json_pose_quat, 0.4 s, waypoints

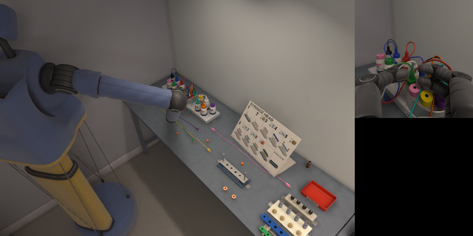R 771 -613 138, 99 -4 -14, -4 -100 0, 18, tips 0 -21 159, 15 20 160, -15 19 160. Base. Camera -763 -1083 1402, 67 24 -70, 23 -97 -10
{"arm": {"position": [0.771, -0.613, 0.138], "rotation": [0.012, 0.754, -0.013, 0.657], "gripper": 0.018, "thumb": [0.000, -0.021, 0.159], "index": [0.015, 0.020, 0.160], "middle": [-0.015, 0.019, 0.160]}, "base": [0.000, 0.000, 0.000]}

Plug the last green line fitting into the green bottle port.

{"arm": {"position": [0.642, -0.623, 0.157], "rotation": [0.045, 0.824, 0.148, 0.545], "gripper": 0.019, "index": [0.015, 0.019, 0.160], "middle": [-0.015, 0.019, 0.161]}, "base": [0.000, 0.000, 0.001]}
